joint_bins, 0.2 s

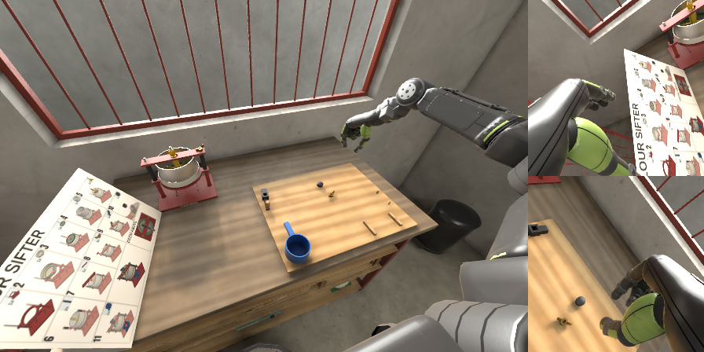R joints 110 72 -109 70 114 -60 -31, 533 -495 269, -1 0 -100, 92 40 -1, 15, tips 15 26 125, 15 68 125, 6 44 74, -9 40 66, -21 39 59. L joints 83 76 -38 125 83 -106 51, 375 343 416, 1 0 -100, -98 -17 -1, 96, tips 15 12 123, 21 -106 124, 4 -106 125, -13 -107 122, -28 -104 102. Torso joints 463. Base. Head -19 42. Camera 101 -28 639, 70 -24 -67, -33 -94 0

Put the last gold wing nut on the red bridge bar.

124 128 128 128 129 132 126 38 128 128 128 128 128 128 128 128 128 128 128 128 128 128 128 128 128 128 128 128 128 128 255 128 128 128 128 128 128 128 128 128 128 128 128 128 128 128 128 128 128 128 128 128
